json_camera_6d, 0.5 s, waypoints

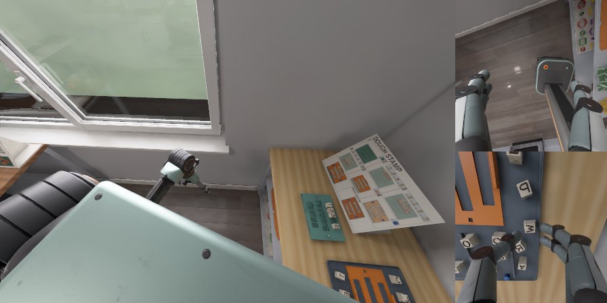R 709 652 482, 0 58 82, 100 2 -2, 29, tips 0 -23 146, 12 23 147, -12 22 146. L -162 167 729, 0 58 81, 92 32 -23, 126, tips 0 75 145, 12 -74 147, -12 -74 147. Base. Camera 844, 0 -58 -81
{"right": {"position": [0.709, 0.652, 0.482], "rotation": [0.026, -0.815, 0.578, 1.000, 0.020, -0.016], "gripper": 0.029, "thumb": [0.000, -0.023, 0.146], "index": [0.012, 0.023, 0.147], "middle": [-0.012, 0.022, 0.146]}, "left": {"position": [-0.162, 0.167, 0.729], "rotation": [0.390, -0.747, 0.538, 0.921, 0.316, -0.229], "gripper": 0.126, "thumb": [0.000, 0.075, 0.145], "index": [0.012, -0.074, 0.147], "middle": [-0.012, -0.074, 0.147]}, "base": [0.000, 0.000, 0.000]}

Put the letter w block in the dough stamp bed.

{"right": {"position": [0.708, 0.664, 0.493], "rotation": [0.033, -0.814, 0.580, 0.999, 0.026, -0.021], "gripper": 0.029, "thumb": [0.000, -0.024, 0.146], "index": [0.012, 0.023, 0.147], "middle": [-0.012, 0.022, 0.146]}, "left": {"position": [-0.162, 0.167, 0.729], "rotation": [0.390, -0.746, 0.539, 0.921, 0.316, -0.230], "gripper": 0.126, "thumb": [0.000, 0.075, 0.145], "index": [0.012, -0.074, 0.147], "middle": [-0.012, -0.074, 0.147]}, "base": [0.000, 0.000, 0.000]}
